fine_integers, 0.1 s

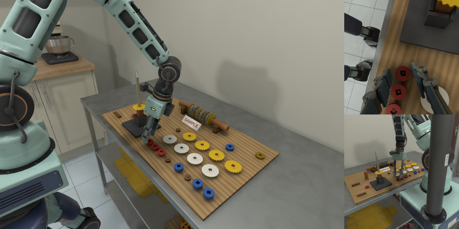R 406 -11 63, -16 27 -95, 88 48 0, 41. Base. Camera 92 -548 510, 54 68 -50, 79 -62 1
40592,-1063,6270,-14526,-24575,-2291,4124,0,0,0

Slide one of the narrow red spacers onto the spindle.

40592,-1062,4970,-14660,-24608,-2353,4124,-8,-5,0
